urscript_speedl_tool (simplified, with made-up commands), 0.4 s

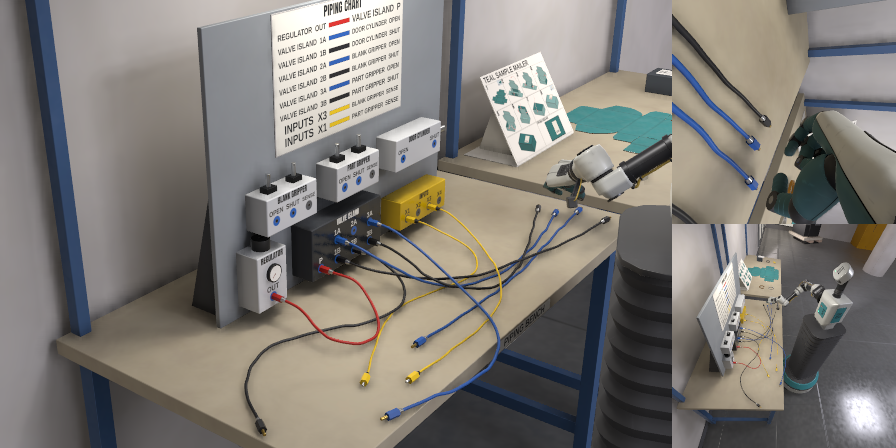R 592 892 2204, 42 72 55, -79 0 61, 12, tips 18 28 106, 17 66 108, 7 43 74, -10 40 66, -21 39 59. Base. Camera 963, 0 40 92, 100 1 0

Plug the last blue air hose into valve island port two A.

speedl(in_tool([-0.004, 0.003, 0.009, 0.01, 0.01, -0.01]), a=5)
rq_move(223)
set_thumb([0.000, 0.000, 0.000])
set_index([0.000, 0.000, 0.000])
set_middle([0.000, 0.000, 0.000])
set_ring([0.000, 0.000, 0.000])
set_little([0.000, 0.000, 0.000])
set_base([-0.016, 0.022, -0.011])
